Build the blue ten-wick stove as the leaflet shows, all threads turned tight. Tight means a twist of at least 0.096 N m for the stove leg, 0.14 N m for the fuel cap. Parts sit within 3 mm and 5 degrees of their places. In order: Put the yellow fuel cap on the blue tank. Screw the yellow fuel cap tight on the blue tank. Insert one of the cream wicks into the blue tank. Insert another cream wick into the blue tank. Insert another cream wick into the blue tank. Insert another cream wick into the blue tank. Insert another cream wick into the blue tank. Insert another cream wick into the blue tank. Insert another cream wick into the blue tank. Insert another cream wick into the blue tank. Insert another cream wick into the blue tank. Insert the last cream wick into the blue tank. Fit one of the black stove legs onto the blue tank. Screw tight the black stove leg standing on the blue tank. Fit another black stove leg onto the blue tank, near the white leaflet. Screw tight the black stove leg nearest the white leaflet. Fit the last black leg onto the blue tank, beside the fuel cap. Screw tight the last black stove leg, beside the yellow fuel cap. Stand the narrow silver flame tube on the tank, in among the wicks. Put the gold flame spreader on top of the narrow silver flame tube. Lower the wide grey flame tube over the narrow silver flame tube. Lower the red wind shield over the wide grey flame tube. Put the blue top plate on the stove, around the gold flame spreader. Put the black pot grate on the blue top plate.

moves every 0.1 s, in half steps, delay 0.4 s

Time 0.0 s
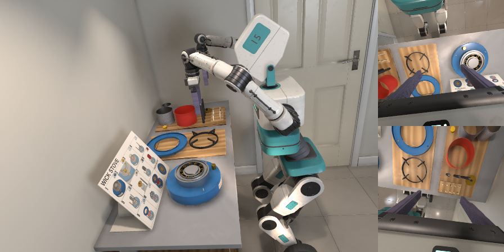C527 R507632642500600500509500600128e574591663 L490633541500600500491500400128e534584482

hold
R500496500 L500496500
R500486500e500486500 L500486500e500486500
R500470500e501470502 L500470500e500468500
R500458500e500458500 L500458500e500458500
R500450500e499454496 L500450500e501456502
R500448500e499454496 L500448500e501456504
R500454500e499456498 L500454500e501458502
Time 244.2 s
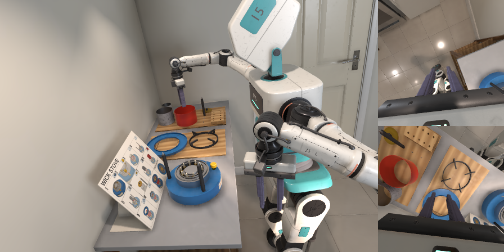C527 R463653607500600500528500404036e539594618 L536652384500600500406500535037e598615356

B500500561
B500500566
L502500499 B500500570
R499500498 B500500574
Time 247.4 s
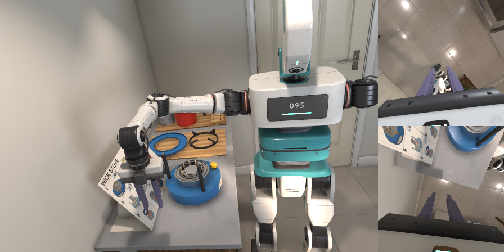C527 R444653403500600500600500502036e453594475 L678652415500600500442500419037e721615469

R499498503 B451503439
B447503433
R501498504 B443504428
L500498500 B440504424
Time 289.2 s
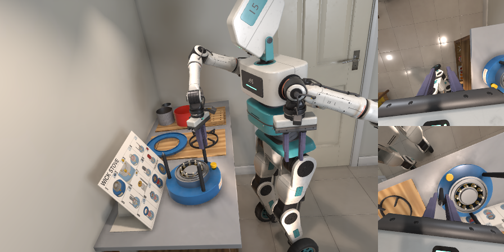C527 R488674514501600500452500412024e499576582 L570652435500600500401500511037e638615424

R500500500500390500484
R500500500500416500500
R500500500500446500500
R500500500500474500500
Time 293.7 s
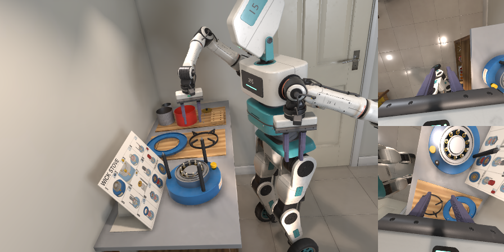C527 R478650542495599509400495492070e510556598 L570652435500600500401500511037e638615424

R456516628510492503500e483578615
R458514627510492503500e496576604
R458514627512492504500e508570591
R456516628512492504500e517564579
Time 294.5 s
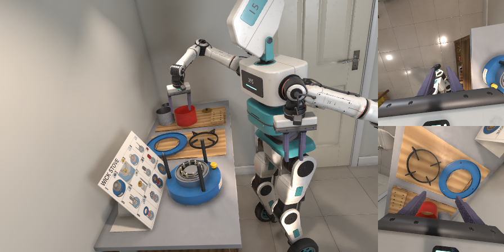C527 R459656598488597522403493477096e506578644 L570652435500600500401500511037e638615424

R458518627511492502500e530536540
R457518625510490503500e528536534
R457518625510490503500
R455518626511492502500
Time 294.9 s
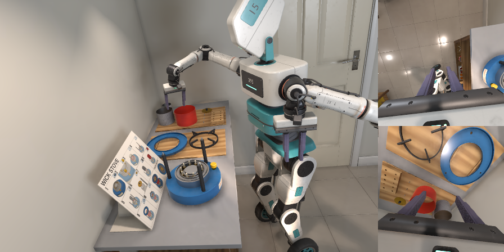C527 R449660629485595529405494470096e513592661 L570652435500600500401500511037e638615424

R455518624511492502500
R455518624512492504500
R456518623512492504500
R455520624511490502500
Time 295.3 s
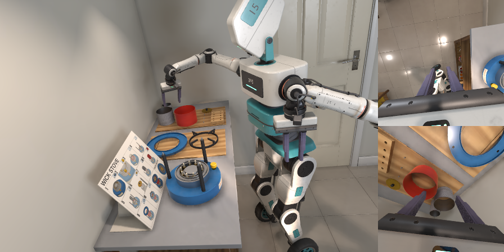C527 R440663653482593533407495464096e518598666 L570652435500600500401500511037e638615424

R454522622511490502500
R454524617510492503500
R458528605508494504500
R465534584508494504500
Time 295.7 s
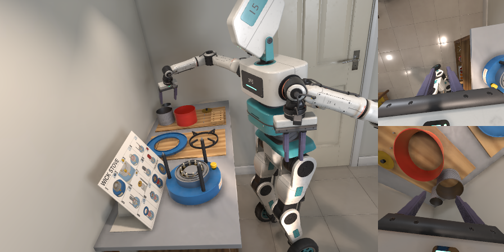C527 R430669684479589540409498458096e518602668 L570652435500600500401500511037e638615424

R476534545
R486530514
R491518499
hold
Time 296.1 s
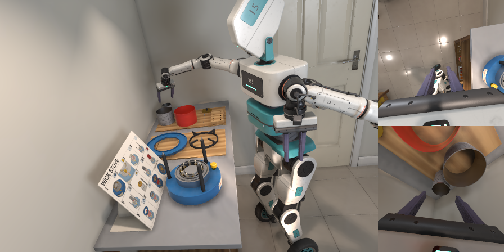C527 R423674706478587544411501454096e513605664 L570652435500600500401500511037e638615424

hold
hold
hold
R499508496
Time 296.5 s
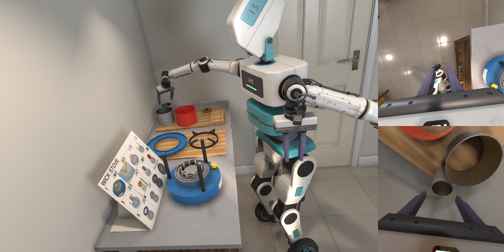C527 R421680710476586545412500453096e509609660 L570652435500600500401500511037e638615424

R500518496
R500534496
R502544499
R500542500
R500532500501500502474
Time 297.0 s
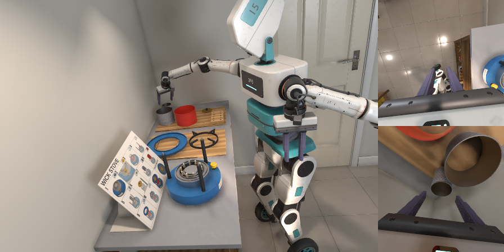C527 R421681709476586545412500453096e509609660 L570652435500600500401500511037e638615423

R499518498
R500508500500500500500
hold
hold
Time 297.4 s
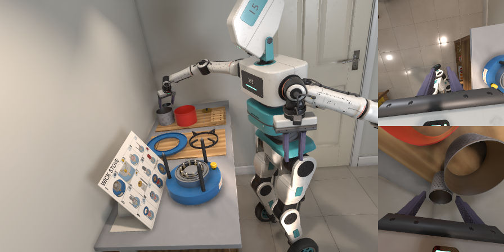C527 R421689709476586545412500453096e508612659 L570652435500600500401500511037e638615423

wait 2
R500482500
R500458500
R500420500
R501390497
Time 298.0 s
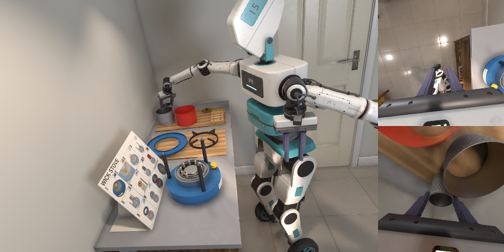C527 R421691709475586546412500453075e508613659 L570652435500600500401500511037e638615423

R502376493
R503378486
R507396467e513456506
R511416445
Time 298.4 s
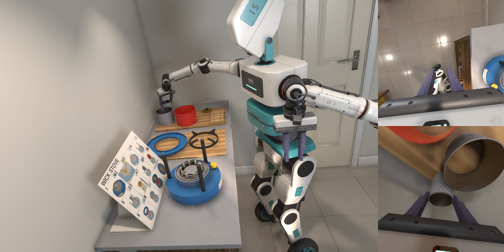C527 R421679709476586545412500453075e510607662 L570652435500600500401500511037e638615423

R517440419
R522460398
R524476382499496498500
R524486371499492498500
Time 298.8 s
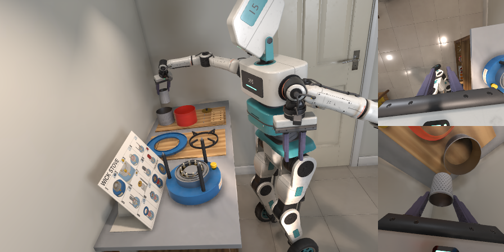C527 R422656705475586545412500453075e513600663 L570652435500600500401500511037e638615423

R524492369497488499500
R523496368497484499500e498486494
R525500367497484499500e491482488
R525504367499484498500e482480479
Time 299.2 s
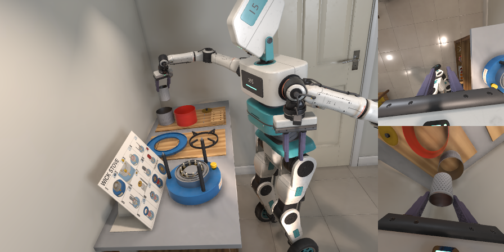C527 R426646684475585546413500451075e517597666 L570652435500600500401500511037e638615424

R524506365499482498500
R524506365497482499500
R525506367497482499500
R525506367499482498500e462474450
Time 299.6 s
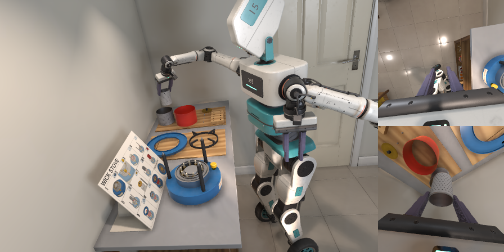C527 R432644656470585542418500443075e517594665 L570652435500600500401500511037e638615424

R524506365499482498500e461470442
R524506365498482501500e461474436
R525506367498482501500e461478429
R526506369499484498500e460482423
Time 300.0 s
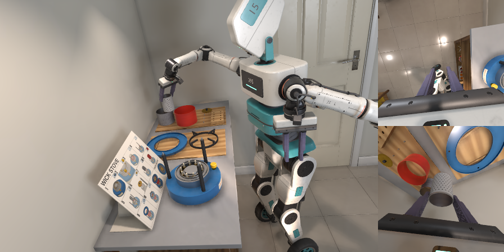C527 R438645624464585538428500431075e509588655 L570652435500600500401500511037e638615424

R526506369499484498500e464482415
R524506369498482501500e469484411
R524504369498482501500e474488407
R526506369500482500500e478492401
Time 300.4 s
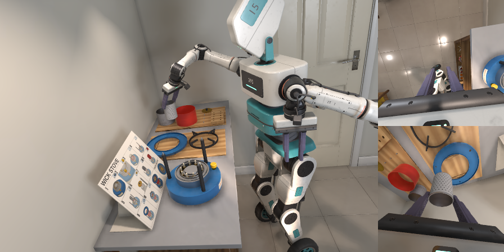C527 R444646595459585533437500422075e500583639 L570652435500600500401500511037e638615424

R526508369500482500500e486496399
R526506369498482501500e492500398
R524506371498482501500e498504398
R524506371498482501500e504508396
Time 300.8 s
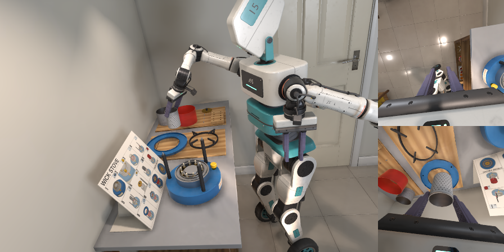C527 R449647570456586528446500416075e495581623 L570652435500600500401500511037e638615424

R526510369500482500500e511514393
R524512371498482501500e520514394
R522516387498486501500e523520408
R518522412498490501500
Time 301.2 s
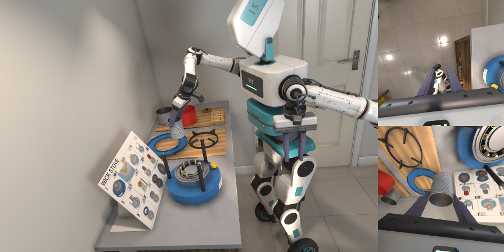C527 R455649541453586522458500409075e493581600 L570652435500600500401500511037e638615423

R509528450
R502530482
R499520498
hold
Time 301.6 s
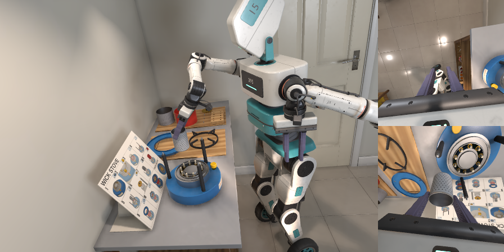C527 R461652514451586517469501405075e497584577 L570652435500600500401500511037e638615424

R498498501
hold
B500500501
B500500511
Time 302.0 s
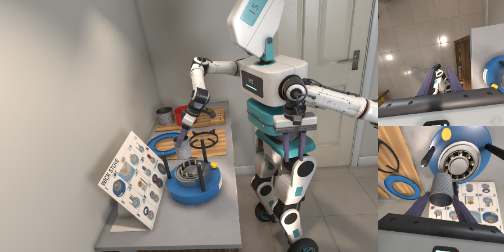C527 R462658507451586515471500404075e499588571 L570652435500600500401500511037e638615423

B500500528
R503498497 B500500542
L504500499 B500500544
R502500499501498502500 B500500534
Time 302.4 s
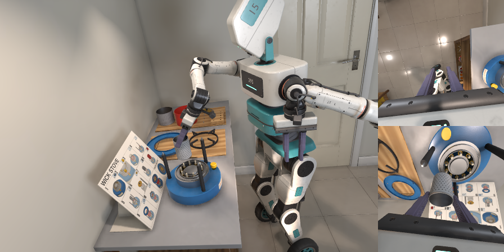C527 R462658507451586515471500404075e499588571 L570652435500600500401500511037e638615424

B500500516
R497500503 L496500501
R497500503499500498500
hold
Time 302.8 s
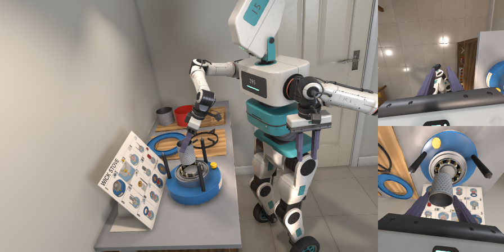C527 R468658493450586510481500402075e497588561 L583652433500600500400500500037e652615429

hold
hold
hold
hold
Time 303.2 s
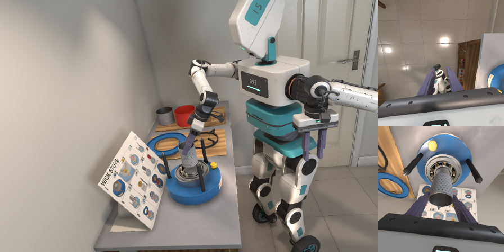C527 R469658490449586508485500401075e497588558 L586652433500600500400500498037e655615431

R502506499
R502514499
R500516500
R500514500
R500508500
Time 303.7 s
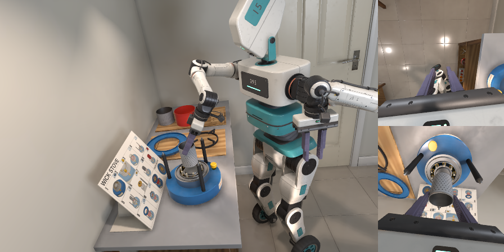C527 R469658490449586508485500401075e497588558 L586652433500600500400500498037e655615431

hold
R500500500
hold
hold
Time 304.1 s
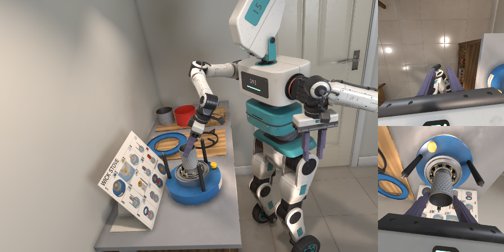C527 R469661490449586508485500401075e496590558 L586652433500600500400500498037e655615431

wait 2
R500506500
R499514503
R499524503
R498528501
R500528500
R502522499
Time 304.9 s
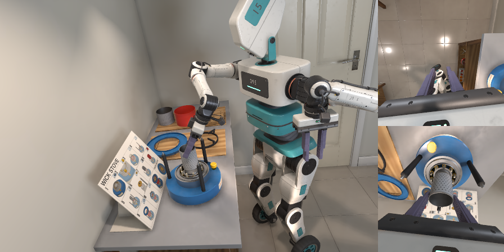C527 R469662490449586508485500401075e496590558 L586652433500600500400500498037e655615431

R502512499
R500506500
hold
hold
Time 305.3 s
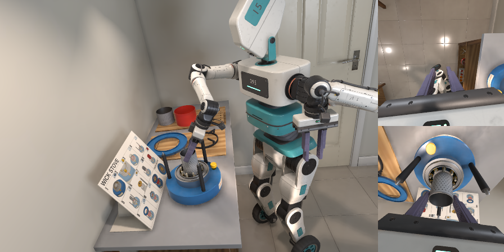C527 R469668490449586508485500401075e496593558 L586652433500600500400500498037e655615431

R500500500500500500510
hold
hold
hold
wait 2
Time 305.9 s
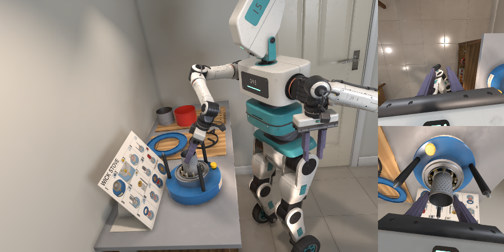C527 R469669490449586508485500401075e496594557 L586652433500600500400500498037e655615431

R500490500
R500472500
R501446502499500498500
R501420504500500496500
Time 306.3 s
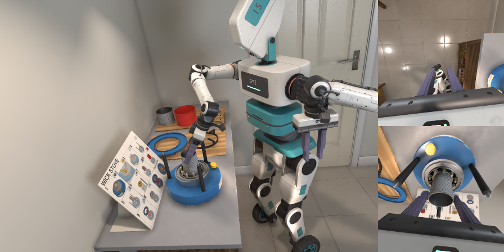C527 R469669490449586508485500401085e496594557 L586652433500600500400500498037e655615431

R505422524500500494460
R510448554498500490460
R513480585498500488460
R514502612500500487460
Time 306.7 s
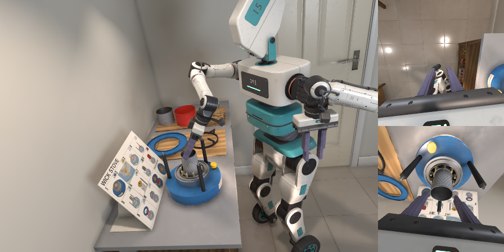C527 R469661490450586508485500401085e496591559 L586652433500600500400500498037e655615431

R519516625500500487477
R521520629500502487500
R521524631500502487500
R521526631500502487500e493510629
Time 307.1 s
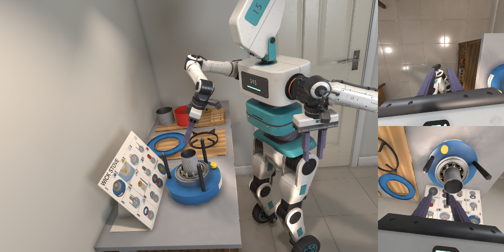C527 R471651504456590506485499401045e492583571 L586652433500600500400500498037e655615431

R521528629500500487500e506512630
R521528629501500487500e516524633
R521528629501502487500e526536633
R521528629500502487500e542542636
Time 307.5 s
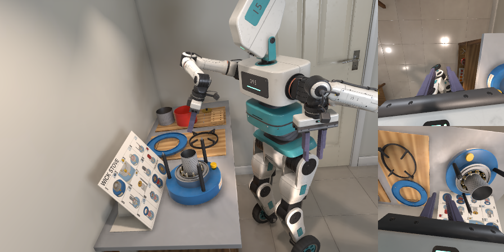C527 R476656535465593504485499401032e484584606 L586652433500600500400500498037e655615431

R521528629500500487500e559548636
R521528629501500487500e575554632
R521528629501500487500
R521528629500500487500
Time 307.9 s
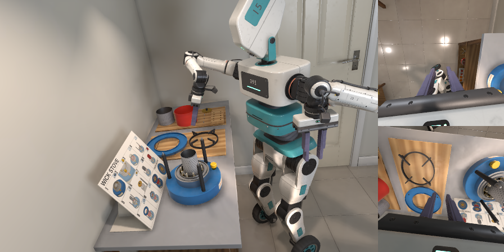C527 R479661560472596503485499401032e488589628 L586652433500600500400500498037e655615431

R521528631500500487500
R521528631501500487500
R521528629502502489500
R519528630502502489500e624564535
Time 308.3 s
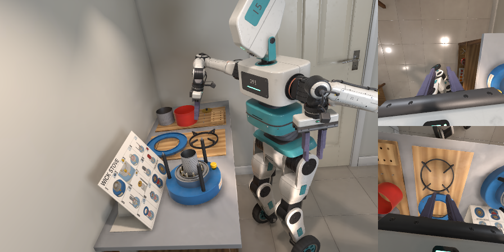C527 R483667587481598502485499401032e504601657 L586652433500600500400500498037e655615431

R519528630500500487500
R521528629500500487500e604530510
R521528631501500487500e588494508
R521528631502500489500e576484504
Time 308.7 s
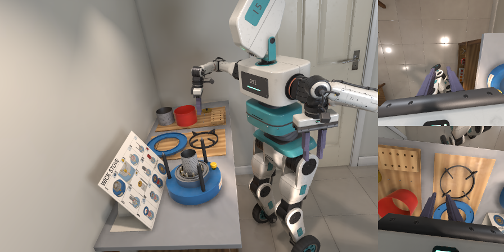C527 R488673615490599501485499401032e532617675 L586652433500600500400500498037e655615431

R519528632500500489500e555490499
R519526632500500487500e540498498
R519528630500500487500e521494499
R521530629502500489500e511490500
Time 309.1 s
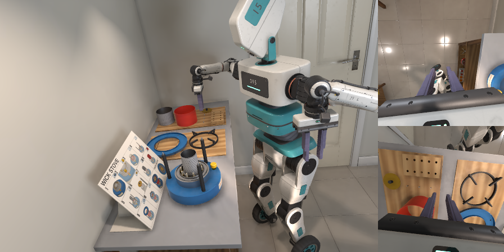C527 R492678643499600499485499401032e555624678 L586652433500600500400500498037e655615431

R521530629502500489500e496492501
R520530627500500489500e482494503
R517536613500500489500e474492504
R512544589504500492500e469498503
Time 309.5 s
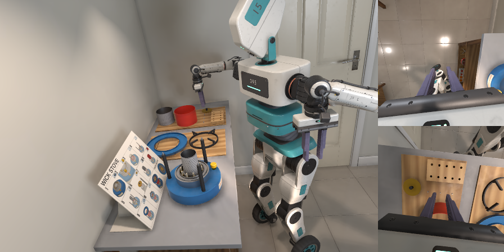C527 R496684670508600497485499401032e565623678 L586652433500600500400500498037e655615431

R507544557504500494500
R502540527
R500530506
hold
